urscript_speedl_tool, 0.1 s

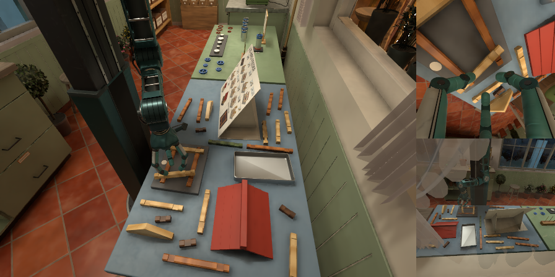R -142 579 431, 14 93 -33, 28 -35 -89, 44, tips 0 -31 152, 26 15 152, -26 15 153. Base. Camera 666, -2 71 70, 100 3 0

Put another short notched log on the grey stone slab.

speedl(in_tool([0.002, -0.008, 0.029, 0.08, -0.17, 0.58]), a=5)
rq_move(179)
set_thumb([0.000, 0.000, 0.000])
set_index([0.000, 0.000, 0.000])
set_middle([0.000, 0.000, 0.000])
set_base([0.000, 0.000, 0.00])
